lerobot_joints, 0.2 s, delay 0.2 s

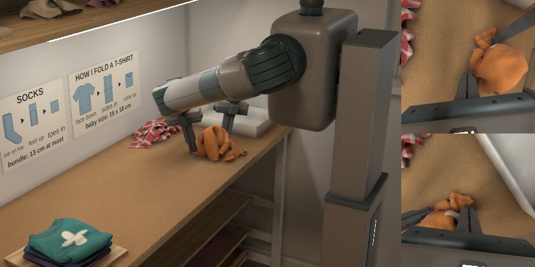R joints 58 66 -89 111 -112 57 94, 496 -360 15, 11 18 -98, -70 -68 -20, 4. L joints 65 -14 -88 50 -101 74 -8, 565 -235 16, -15 -19 -97, -93 -31 20, 2. Torso joints 798. Base. Camera -458 1507 892, 46 -81 -37, -87 -49 -1
{"right_j1.pos": 57.5, "right_j2.pos": 66.3, "right_j3.pos": -88.9, "right_j4.pos": 111.3, "right_j5.pos": -111.8, "right_j6.pos": 56.6, "right_j7.pos": 94.3, "right_grip.pos": 3, "left_j1.pos": 64.5, "left_j2.pos": -14.3, "left_j3.pos": -88.3, "left_j4.pos": 49.6, "left_j5.pos": -101.4, "left_j6.pos": 74.2, "left_j7.pos": -7.8, "left_grip.pos": 2, "t1.pos": 797.7, "forward.pos": 0.0, "left.pos": 0.0, "turn_left.pos": 0.0}

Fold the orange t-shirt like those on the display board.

{"right_j1.pos": 61.2, "right_j2.pos": 67.5, "right_j3.pos": -87.7, "right_j4.pos": 114.7, "right_j5.pos": -108.8, "right_j6.pos": 62.3, "right_j7.pos": 89.7, "right_grip.pos": 5, "left_j1.pos": 67.4, "left_j2.pos": -10.8, "left_j3.pos": -88.0, "left_j4.pos": 58.0, "left_j5.pos": -101.7, "left_j6.pos": 77.5, "left_j7.pos": 2.6, "left_grip.pos": 0, "t1.pos": 797.6, "forward.pos": 0.0, "left.pos": 0.0, "turn_left.pos": 0.0}
